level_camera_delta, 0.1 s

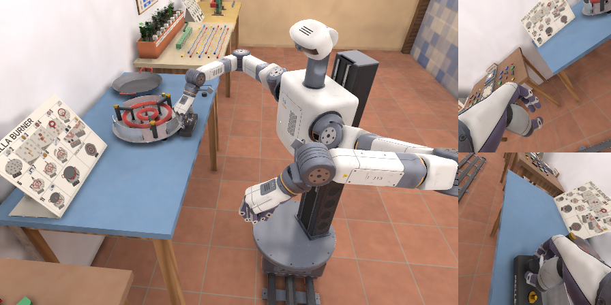R -208 763 1162, 0 100 0, -59 0 -81, 14, tips 16 26 124, 15 66 125, 7 45 63, -10 43 56, -22 42 51. L 72 595 479, -1 100 1, 100 1 -4, 16, tips 15 -31 124, 24 -62 125, 6 -62 125, -10 -40 66, -21 -39 59. Base. Camera 819, 0 63 78, 100 1 0

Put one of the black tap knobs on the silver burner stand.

R499502501500500500486t501517495i502483495m500500500r500500500l501499501 L500500500500500500499t500500500i501500500m500500500r500500500l500500500 B500500500
